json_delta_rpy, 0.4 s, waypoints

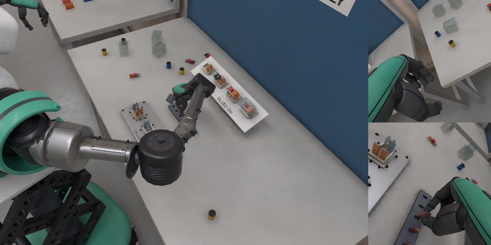R 514 -253 55, 0 0 -100, 33 94 0, 0, tips 15 38 124, 17 54 124, 6 44 64, -10 41 57, -21 41 52. L 377 412 186, 1 0 -100, -97 26 -1, 39, tips 15 -20 124, 21 -74 125, 4 -74 125, -12 -75 122, -28 -77 109. Base. Camera -35 -720 846, 49 40 -77, 65 -76 2

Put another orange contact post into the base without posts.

{"right": {"position": {"x": -0.8, "y": -0.3, "z": 6.4}, "rotation": {"roll": 0.0, "pitch": 0.1, "yaw": 0.0}, "thumb": {"thumb_x": 2.0, "thumb_y": 9.0, "thumb_z": -3.0}, "index": {"index_x": 1.3, "index_y": -8.4, "index_z": -3.4}, "middle": {"middle_x": 0.0, "middle_y": 1.0, "middle_z": -1.7}, "ring": {"ring_x": -1.0, "ring_y": 1.6, "ring_z": -1.6}, "little": {"little_x": 0.3, "little_y": 0.0, "little_z": -0.2}}, "left": {"position": {"x": -0.3, "y": -0.1, "z": -0.4}, "thumb": {"thumb_x": 0.1, "thumb_y": 0.3, "thumb_z": 0.0}, "index": {"index_x": 0.0, "index_y": 0.0, "index_z": 0.1}, "middle": {"middle_x": 0.0, "middle_y": -0.6, "middle_z": 0.0}, "ring": {"ring_x": 0.0, "ring_y": -0.4, "ring_z": 0.0}, "little": {"little_x": 0.2, "little_y": -0.4, "little_z": 0.0}}}
